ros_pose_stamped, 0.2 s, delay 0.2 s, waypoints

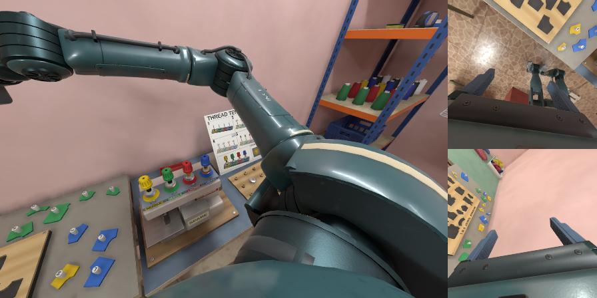R 568 54 1301, 68 72 -12, 29 -12 95, 110. L 323 330 1112, 0 0 -100, 0 -100 0, 110. Base. Head -51 37. Camera 84 -67 1340, 50 -62 -60, -78 -63 0
right_pose: {position: {x: 0.5685, y: 0.0543, z: 1.3013}, orientation: {x: 0.376, y: 0.645, z: 0.647, w: 0.153}}
right_gripper: {position: 0.1100}
left_pose: {position: {x: 0.3232, y: 0.3295, z: 1.1118}, orientation: {x: -1.000, y: 0.000, z: -0.001, w: 0.000}}
left_gripper: {position: 0.1100}
base: {forward: 0.0000, left: 0.0000, turn_left: 0.000}
head: {pan: -0.890, tilt: 0.647}

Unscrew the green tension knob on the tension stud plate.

right_pose: {position: {x: 0.5722, y: -0.0457, z: 1.2113}, orientation: {x: 0.757, y: 0.456, z: 0.468, w: -0.003}}
left_pose: {position: {x: 0.3231, y: 0.3295, z: 1.1118}, orientation: {x: -1.000, y: 0.000, z: 0.000, w: 0.000}}
base: {forward: 0.0004, left: 0.0006, turn_left: 0.001}
head: {pan: -0.888, tilt: 0.647}
